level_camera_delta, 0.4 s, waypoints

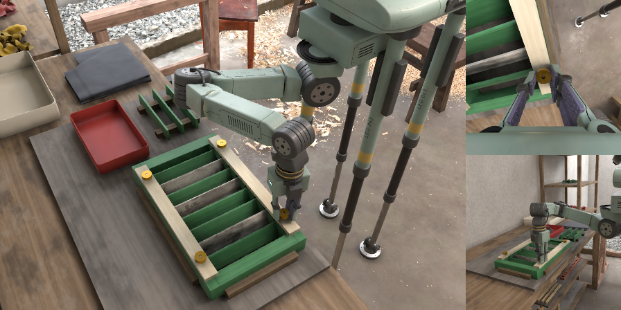R 121 879 686, -1 100 0, 96 0 28, 26. Base. Camera 981, 0 71 71, 100 0 0

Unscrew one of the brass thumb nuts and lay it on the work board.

R501500501500598500509 B500500500
